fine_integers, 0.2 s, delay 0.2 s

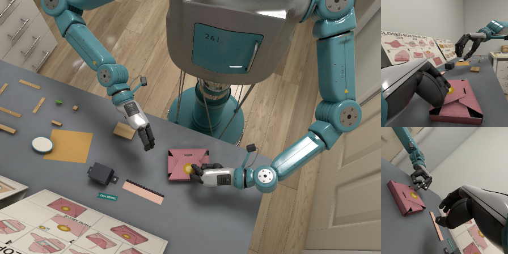R 447 -179 924, 46 28 -84, 62 57 53, 21, tips 15 29 124, 23 65 126, 6 64 125. L 476 -19 870, -35 -64 -68, -58 72 -38, 0, tips 21 -44 80, 17 -48 124, 6 -43 75. Base. Camera 718 -28 1733, -40 -3 -92, -19 98 5
44686,-17878,92444,11416,25015,6669,2097,1472,2882,12438,2340,6512,12581,614,6447,12534,47554,-1872,87037,6455,-23774,7728,0,2114,-4365,8037,1721,-4768,12446,632,-4309,7450,0,0,0

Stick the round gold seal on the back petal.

44656,-17847,92482,11412,25010,6664,2096,1500,2844,12477,2336,6506,12581,613,6418,12515,46567,4248,90631,9275,-25226,8189,0,2165,-4401,8012,1660,-4832,12469,604,-4378,7528,2,-6,1
